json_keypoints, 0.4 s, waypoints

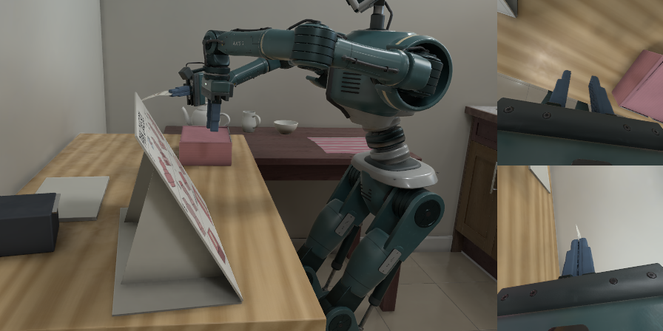R 527 -392 187, 89 46 -7, 6 4 100, 0. L 491 0 156, 5 -1 -100, -1 -100 1, 30. Base. Camera 792 1178 405, -31 -91 -28, -95 32 3
{"right": {"points": [420.7, -446.8, 195.5, 526.4, -392.1, 177.0, 527.6, -391.3, 197.2]}, "left": {"points": [484.7, 1.1, 275.4, 491.0, -24.8, 155.8, 491.5, 25.3, 155.5]}, "base": [0.0, 0.0, 0.000]}

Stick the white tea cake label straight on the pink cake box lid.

{"right": {"points": [420.6, -446.2, 194.0, 526.8, -392.2, 176.3, 527.8, -391.5, 196.2]}, "left": {"points": [484.2, 0.7, 275.4, 490.5, -25.2, 155.8, 491.1, 24.9, 155.5]}, "base": [-10.7, -59.7, -0.121]}
